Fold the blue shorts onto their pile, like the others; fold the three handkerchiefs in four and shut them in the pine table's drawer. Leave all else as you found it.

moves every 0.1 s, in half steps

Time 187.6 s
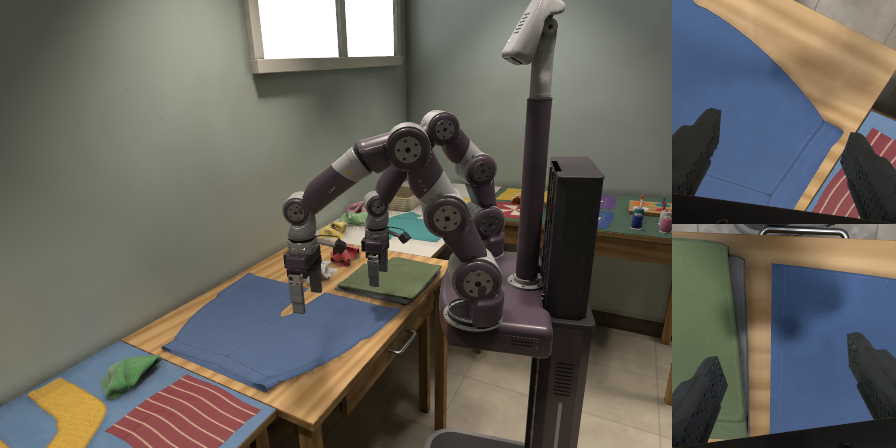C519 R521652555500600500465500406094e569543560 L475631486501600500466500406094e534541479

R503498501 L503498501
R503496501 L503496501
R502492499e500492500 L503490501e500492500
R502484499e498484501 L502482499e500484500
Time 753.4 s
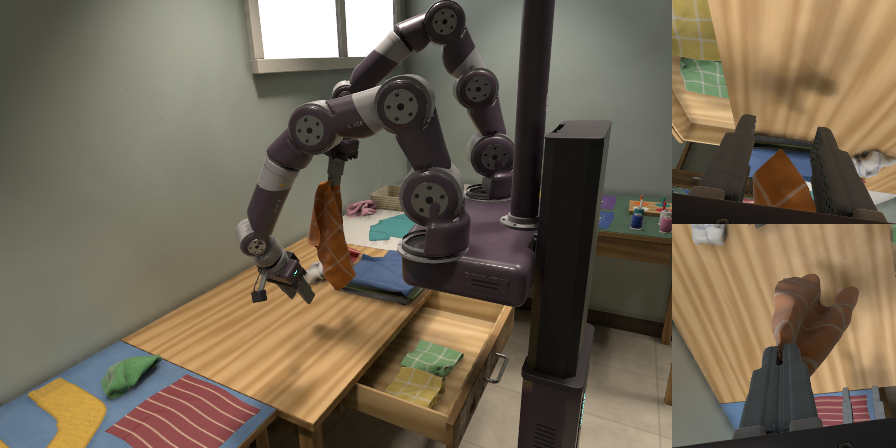C519 R493573542481597516571525434003e563480523 L471630491533584543419502559044e490525454

R510504502496522502500 L505500524502496499500
R510504502496522502500 L504498522502496499500
R512504501495524503500 L504498522503496501500
R512504501494524501500 L505498524503496501500
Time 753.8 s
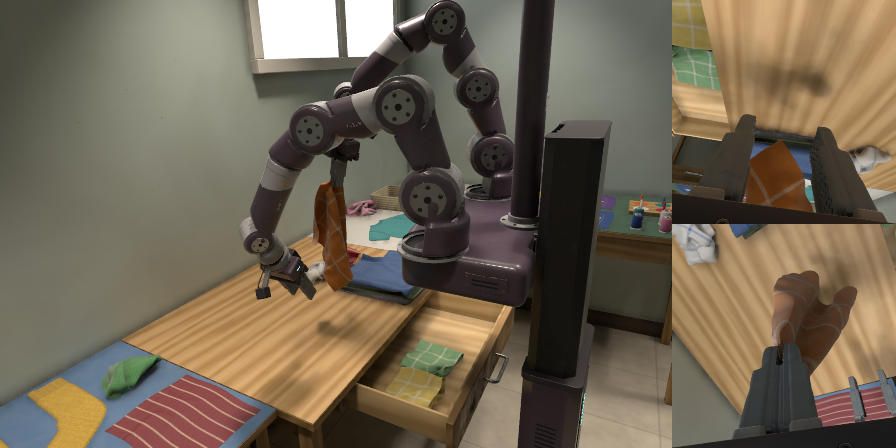C519 R495575542482597516558523422003e563480523 L471630496533583545418502557044e491526457

R512504501496522500500 L505498524502496499500
R512504501496522502500 L505498524502496499500
R511504499495522503500 L504498522503496501500
R511504499494524501500 L504498522503496501500
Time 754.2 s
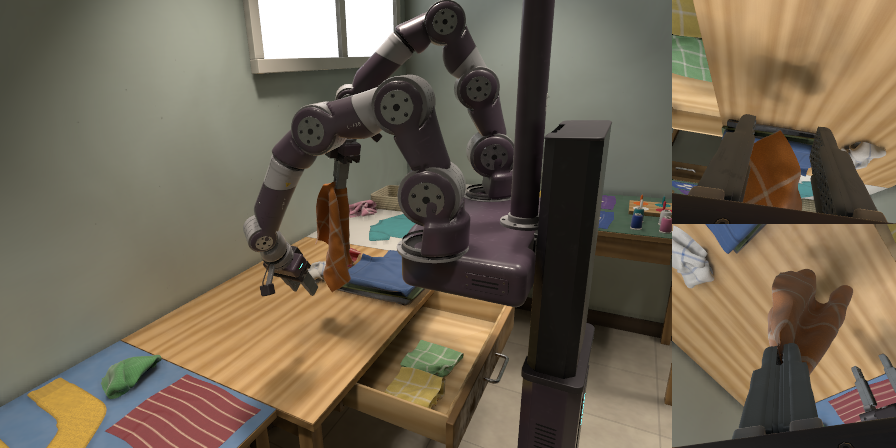C519 R497576542484598515543521412003e563480523 L472630501531583547416501554044e492526459

R512504501494524501500 L504498522502496499500
R510504502496522502500 L504500522502494499500
R510504502496522502500 L505500524
R511504499495522503500 L505498524503496501500
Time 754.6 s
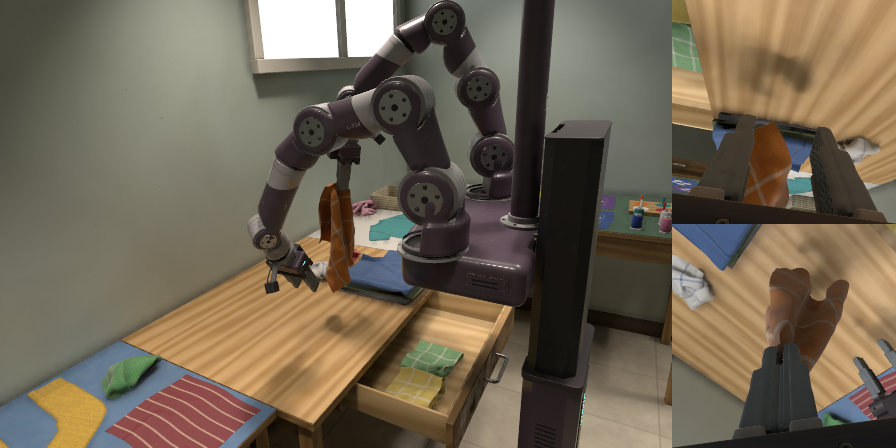C519 R499577542486598514527518405003e563480524 L473630506530582548414501552044e492527461

R511504499494522501500 L504496522504496500500
R512506501496522500500 L504498522504496498500
R510506502496524502500 L504498522502496499500
R509504500495524503500 L504498522502496499500
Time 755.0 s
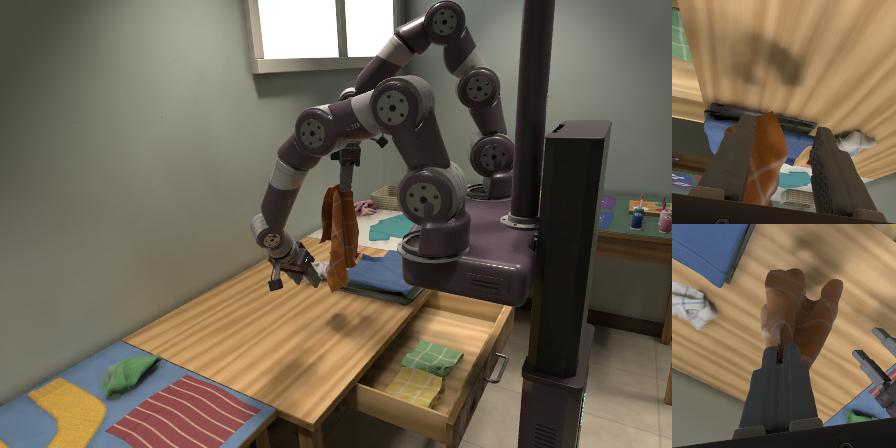C519 R500579543487598513510514402003e563480524 L473630511529581551413501549044e493528464

R511504499494522501500 L504498522503496501500
R512504501496522500500 L504500522503496501500
R512504501496522502500 L505498524502496499500
R511504499495522503500 L505498524502496499500
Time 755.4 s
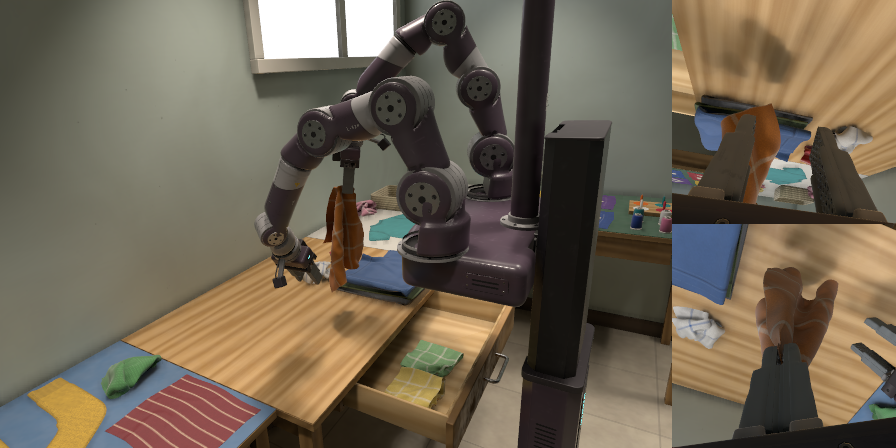C519 R502580543488599511493511401003e563480524 L474630517528580553411501546044e493528466

R509504500495524503500 L504498522503494501500
R509504500496524500500 L504498522
R511504499496522500500 L504498522502496499503
R509504500496520502500 L503498519502496499500
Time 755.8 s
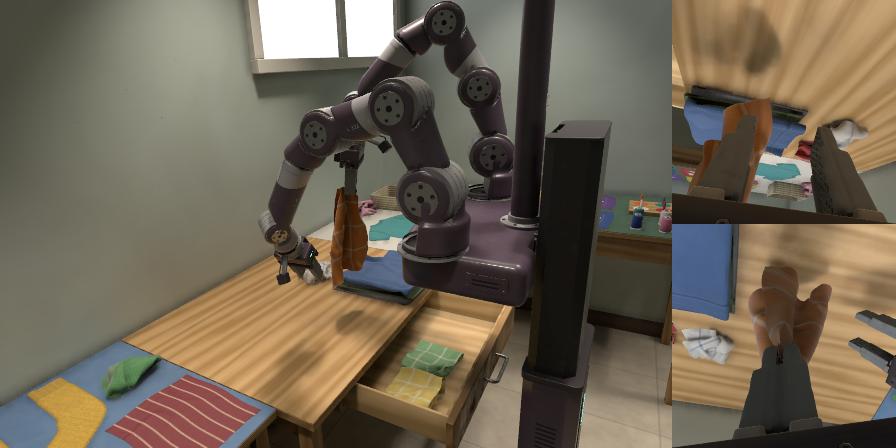C519 R504581543489599510475507403003e563480525 L474630522526580555410500543047e494529468

R509502500496518502500 L504498516502496499500
R506500499496512502500 L504498513
R506500499498508501500 L504498509
hold
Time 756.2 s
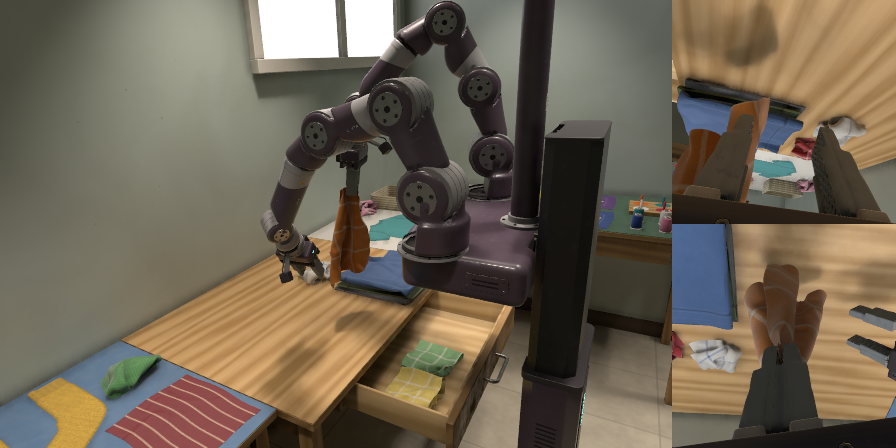C519 R505582543489599509466504406003e564480525 L475630525526579556409501542047e495530470

R502500499500502500500
hold
hold
hold
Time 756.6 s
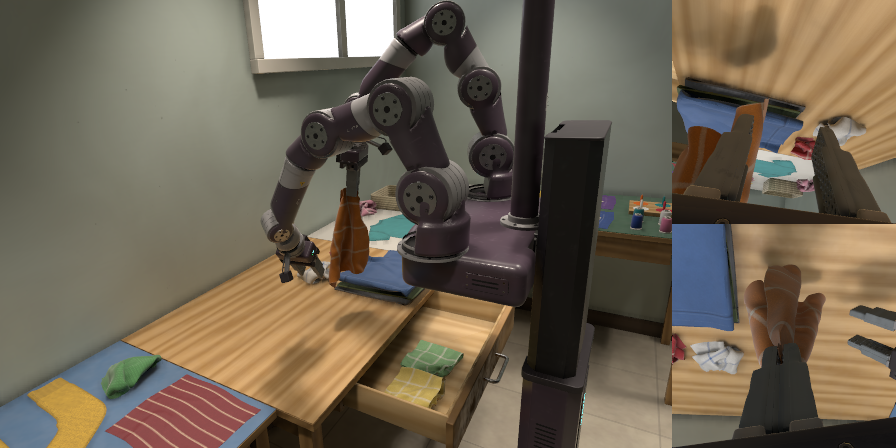C519 R505582543489599509465504407003e564480525 L475630525526579556409500542047e495530470

hold
hold
hold
hold
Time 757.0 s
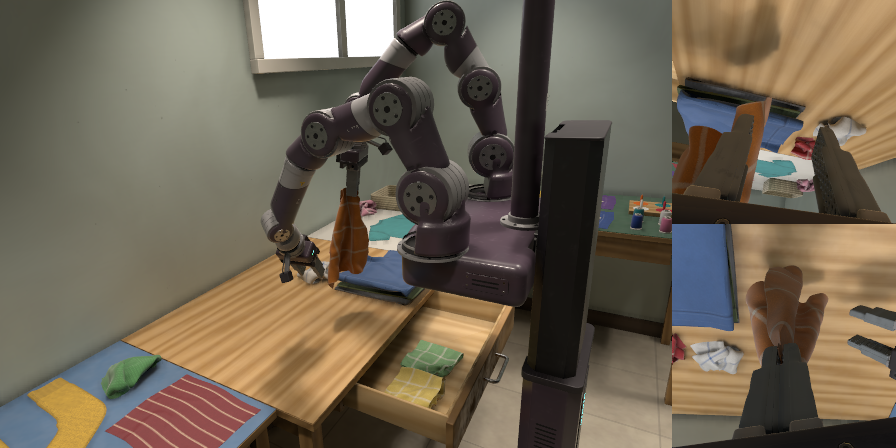C519 R505582543489599509465504406003e564480525 L475630525526579556409500542047e495530470

hold
hold
hold
hold
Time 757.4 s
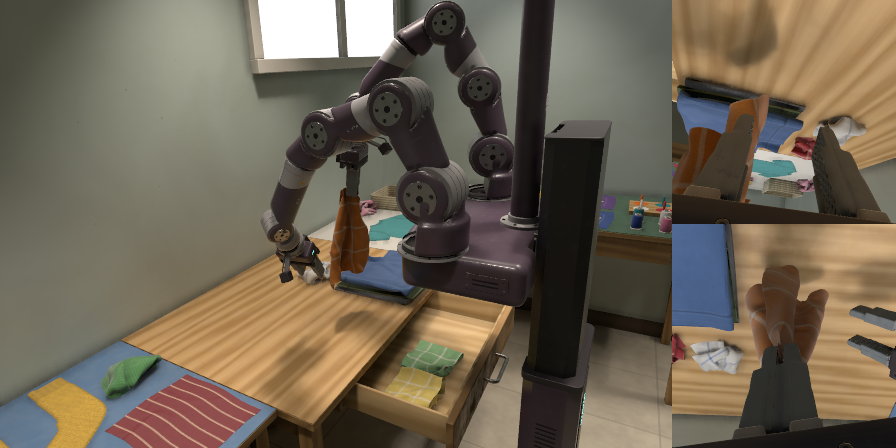C519 R505582543489599509465504406003e564480525 L475630525526579556409500542047e495530470

hold
hold
hold
hold
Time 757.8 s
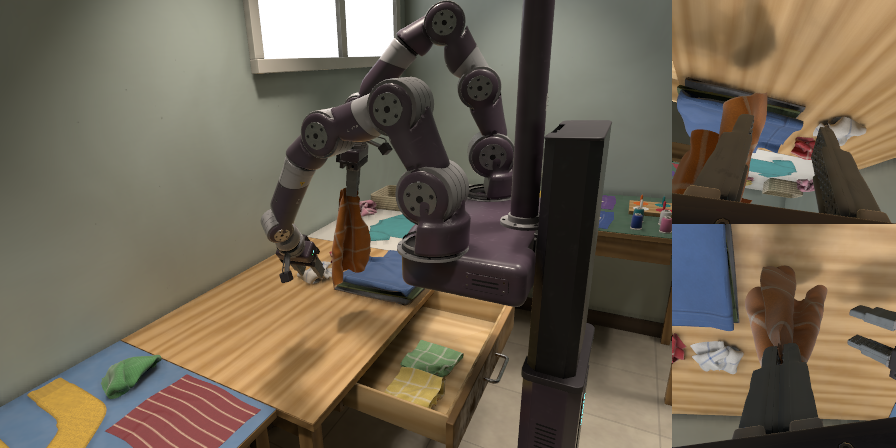C519 R505582543489599509465504406003e564480525 L475630525526579556409500542047e495530470

hold
hold
hold
hold
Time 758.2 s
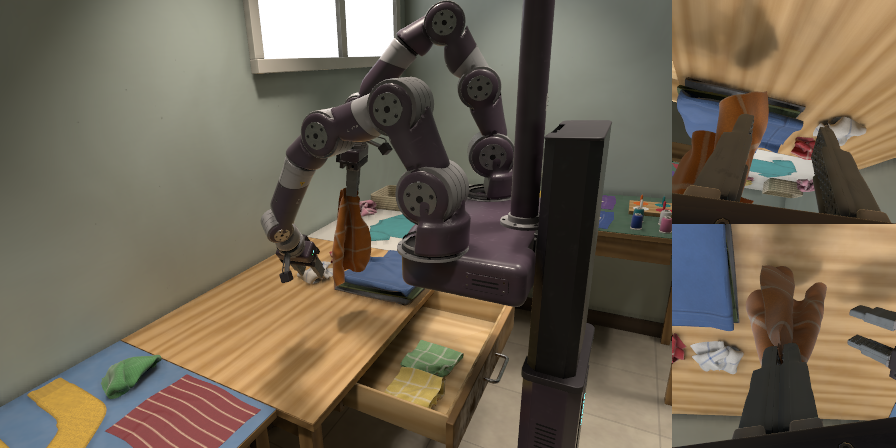C519 R505582543489599509465504406003e564480525 L475630525526579556409500542047e495530470

hold
hold
hold
hold
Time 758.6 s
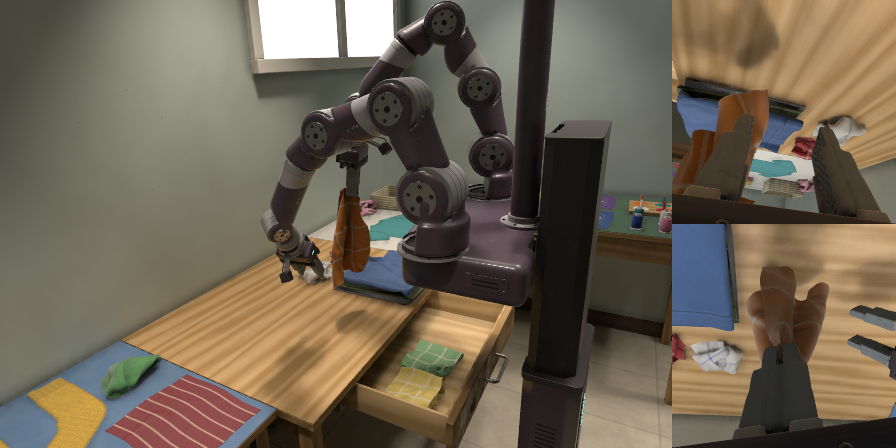C519 R505582543489599509465504406003e564480525 L475630525526579556409500542047e495530470

hold
hold
hold
R502500499500498500500 L504498503504502503500
R500504500500494500500 L504496504506504504497
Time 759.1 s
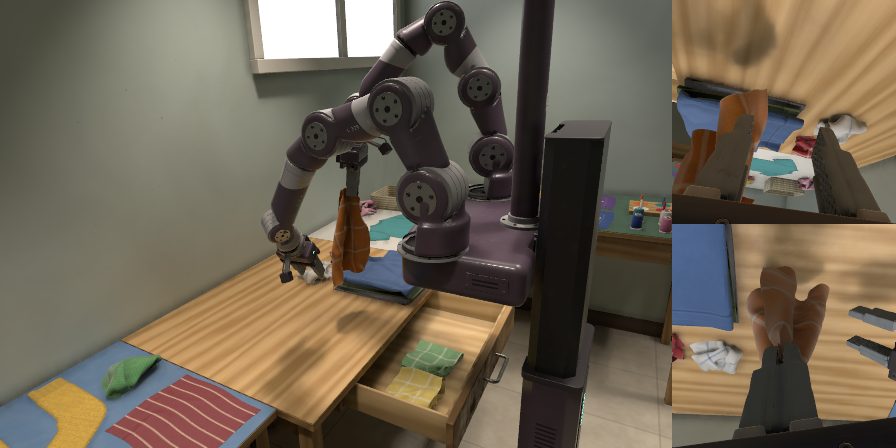C519 R505582543489599508466504406003e563481525 L475630526526578557410499543047e495530469

R498506501500490500500 L506492508507506505500
R499508503501488502500 L508490512508508507500
R499510503499488503500 L511490513511508508500
R498510501498488501500 L511490513511508508500
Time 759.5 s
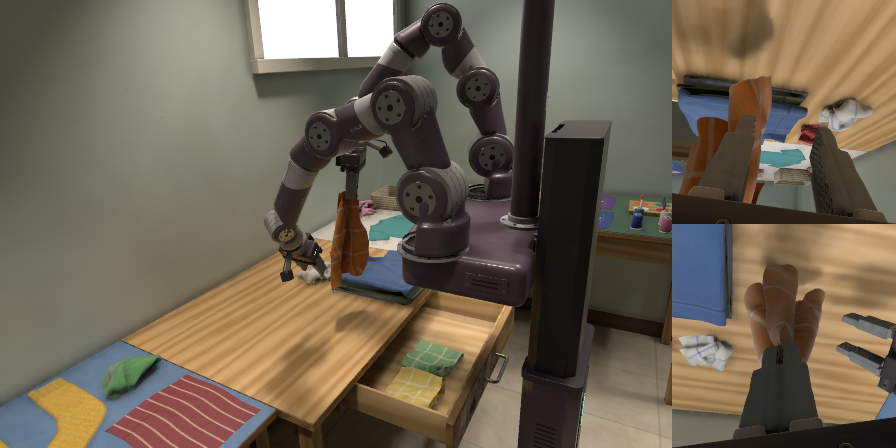C519 R504585544488599507475504403003e562481526 L476629528525576560412491547044e497530469

R498510501500488500500 L508490512510508506500
R499510503500486500500 L508490512510510506497
R499510503500486500500 L510490511511510508500
R498510501501488502500 L510490511511508508500
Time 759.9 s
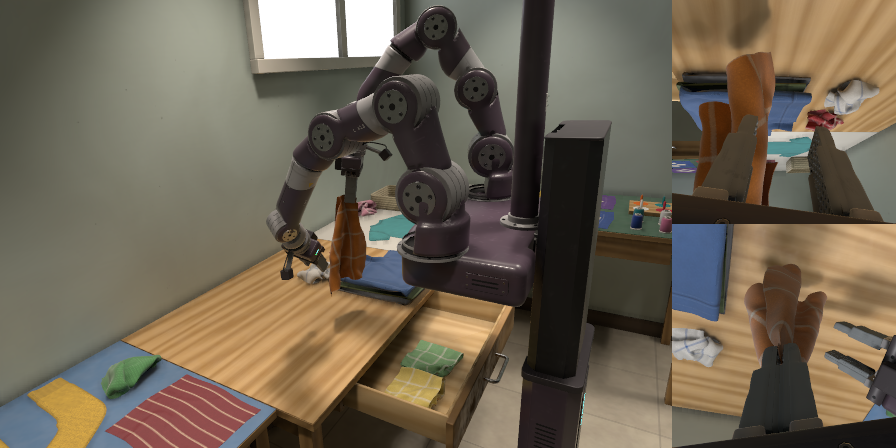C519 R503587544487599506485504401003e560482527 L478627531525572564417482553041e498531469

R498510501501488502500 L508488512512508505500
R498510501500486500500 L510490511510510506500
R498510501500486500500 L510490511511510508500
R498510501500488500500 L511490513511508508497
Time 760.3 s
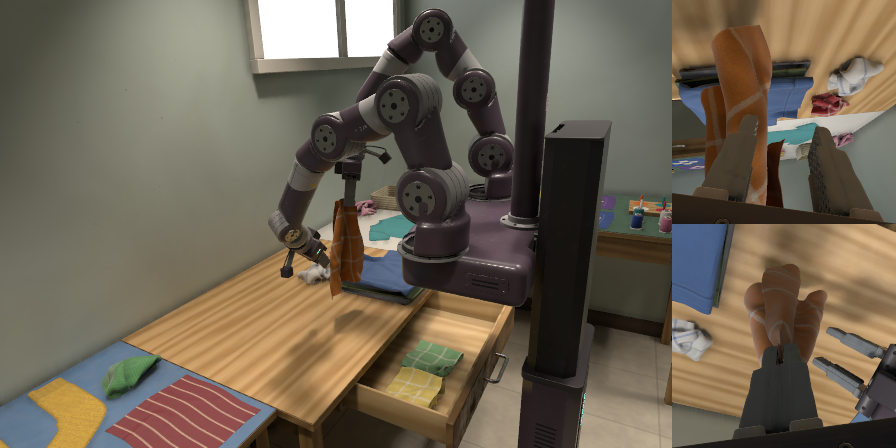C519 R502590545487599504495504400003e558483528 L480625533526569568422474556041e500531469

R498510501500488500500 L511490513511508508500
R498510501501486502500 L510490511511510508500
R499510503501486502500 L510490511510510506500
R499510503500488500500 L510490511510508506500
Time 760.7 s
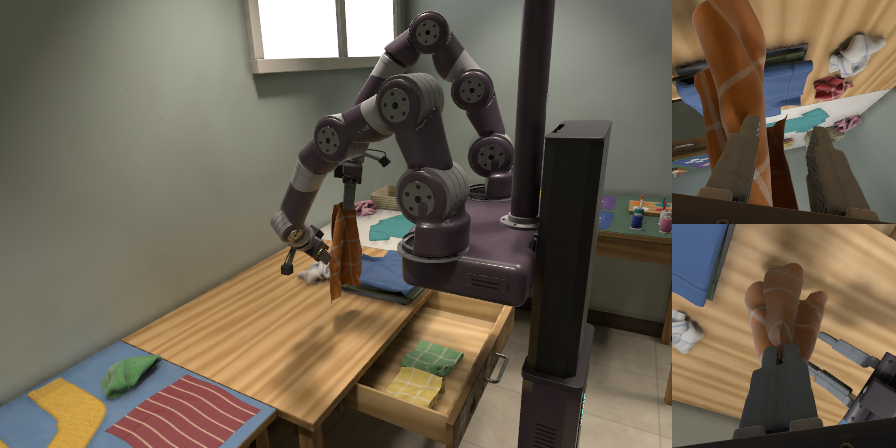C519 R501592545486599503505504400003e556485529 L482623536527565571427465559038e501532469

R498508501500488500500 L509492509510508506500
R498506501500490500500 L507492510509508504500
R498504501500492500500 L505492506506506504500
R500504500500494500500 L506494504504504503500
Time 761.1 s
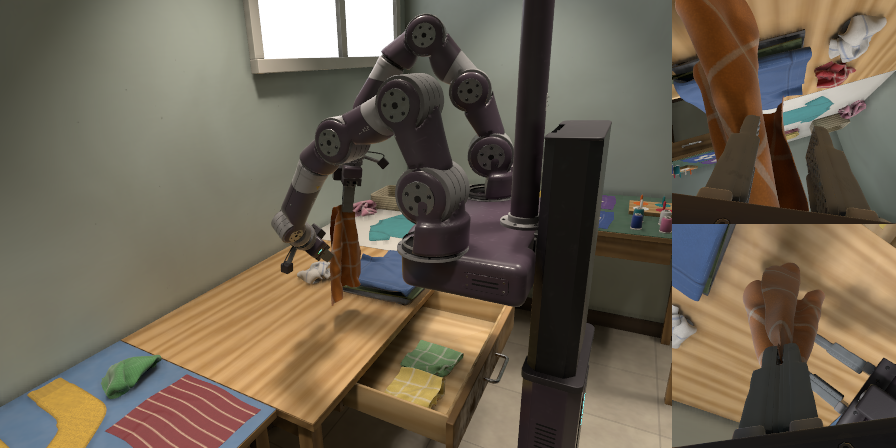C519 R501594546486599502512504401003e554486530 L483622538529562573432459561038e501533469

hold
L502498499503500501500
L502498499
hold
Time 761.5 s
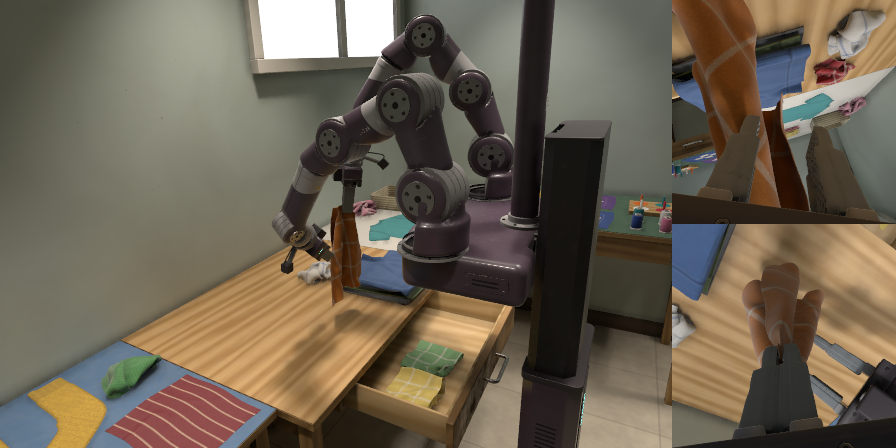C519 R501594546486599502512504401003e554486530 L483622538529561574432458561038e502534468

hold
hold
hold
R501498497
hold
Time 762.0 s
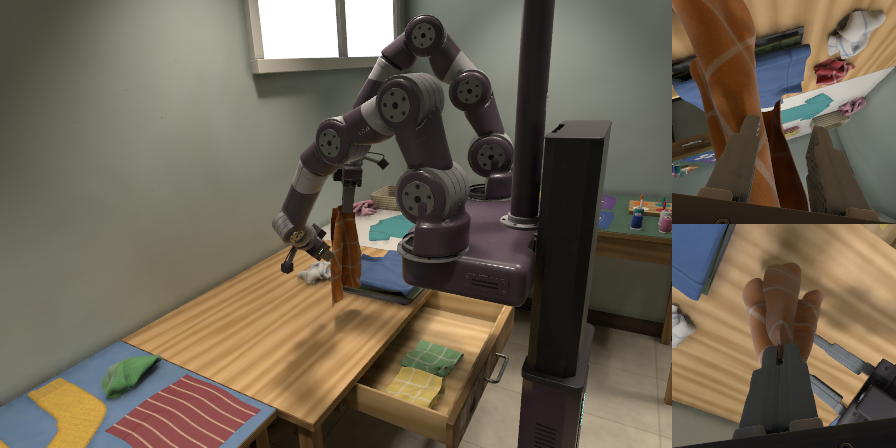C519 R501594546486599502512504401003e554486530 L483622538529561574432458561038e502534468

hold
R504498498
hold
hold
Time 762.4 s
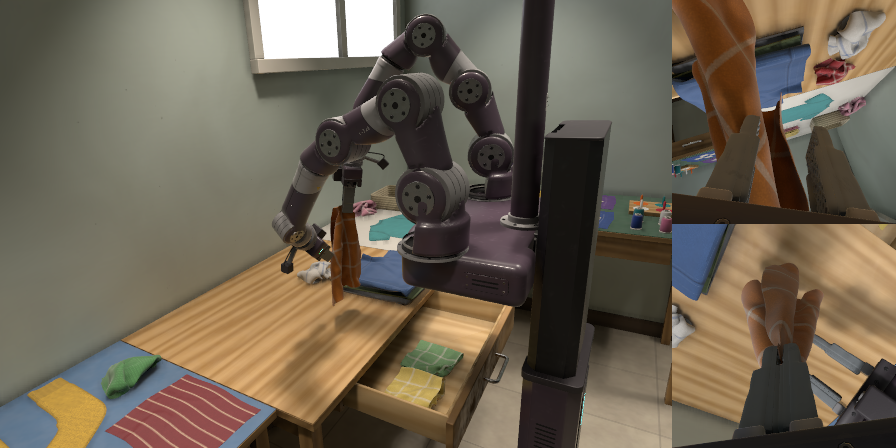C519 R501594545486599502512504401003e554486530 L483622538529561574432458560038e502534468

hold
hold
hold
hold
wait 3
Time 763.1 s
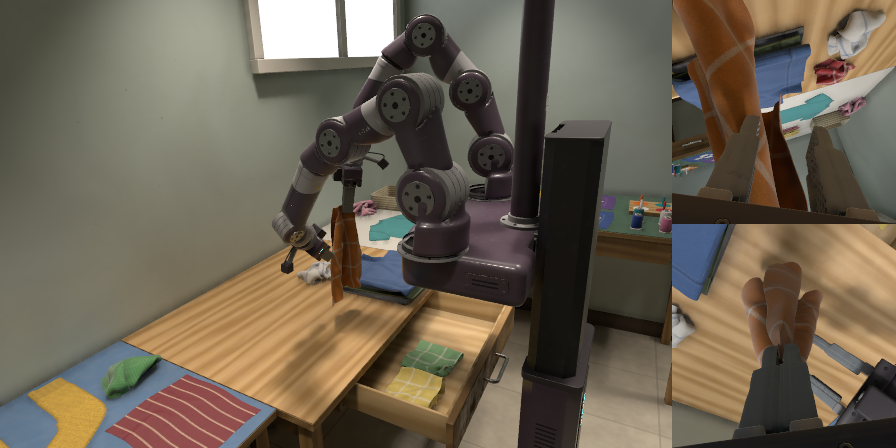C519 R501594545486599502512504401003e554486530 L483622538529561574432458560038e502533468

hold
hold
hold
hold
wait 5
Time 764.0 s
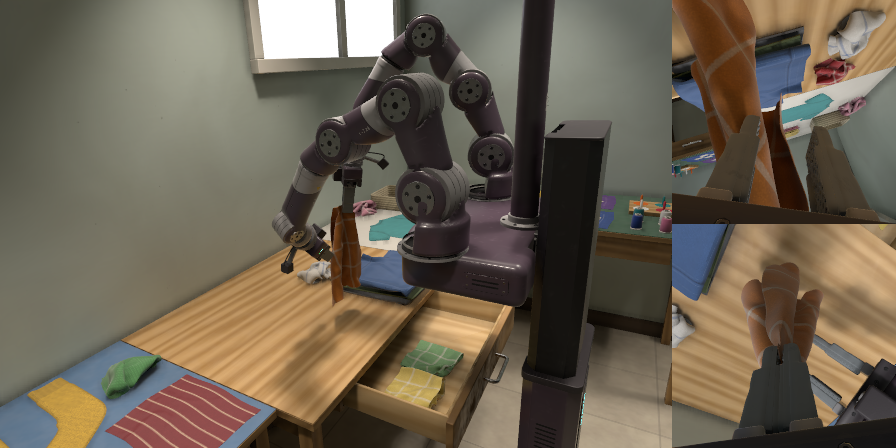C519 R501594545486599502512504401003e554486530 L483622538529561574432458560038e502533468

hold
hold
hold
hold
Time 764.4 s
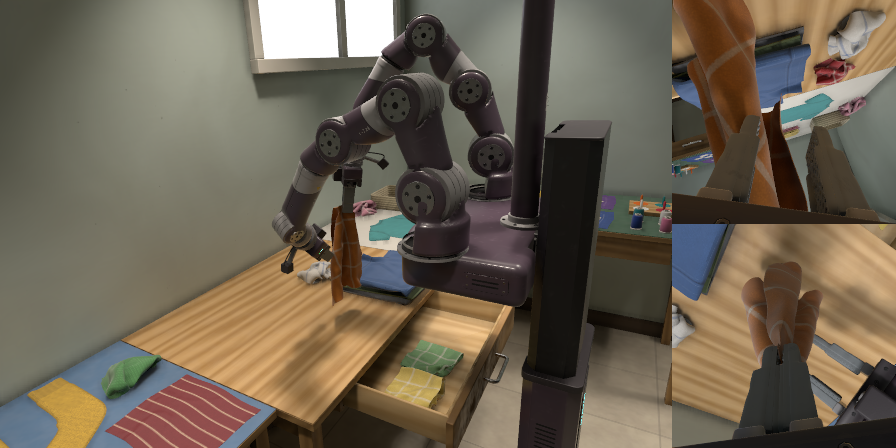C519 R501594545486599502512504401003e554486530 L483622538529561574432458560038e502533468

L504502503500500500497
L506506508
L508512516
L510514520
